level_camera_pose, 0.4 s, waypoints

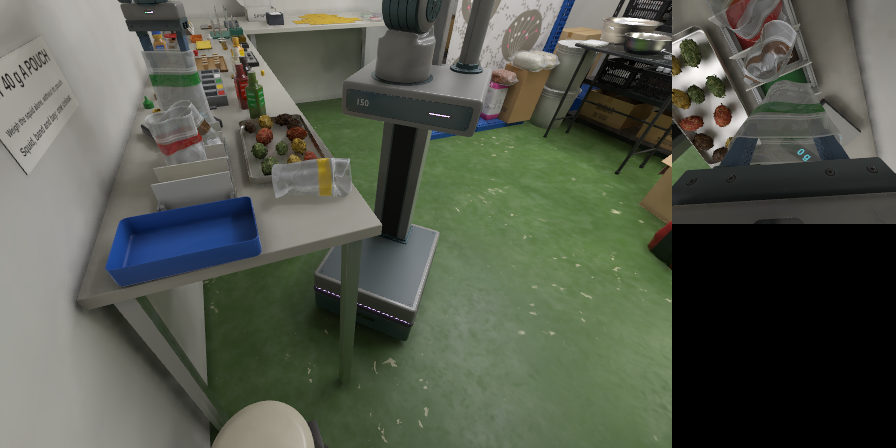R -377 194 770, 0 100 0, -100 0 -4, 64. Base. Camera 1236, 0 66 75, 100 0 0
R406549443500600500400500496064 B500500500

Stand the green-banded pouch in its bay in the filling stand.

R411548443485599495401485496067
